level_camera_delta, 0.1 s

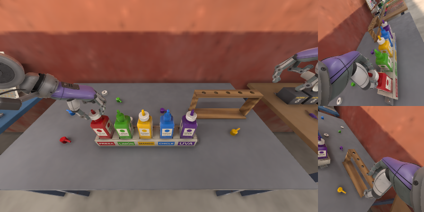R 442 200 312, 0 100 0, -49 0 87, 46, tips 15 16 124, 24 77 125, 6 77 125, -10 40 66. L -241 298 258, -1 100 0, -81 0 -58, 31, tips 17 -24 124, 23 -70 125, 6 -70 125, -10 -43 56. Base. Head 0 45. Camera 487, 0 71 71, 100 0 0

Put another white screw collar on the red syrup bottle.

R500500500500500500499t500500500i500500500r500500500 L499501502499552500485t498486497i500508498m500506498r500500500 B500500500
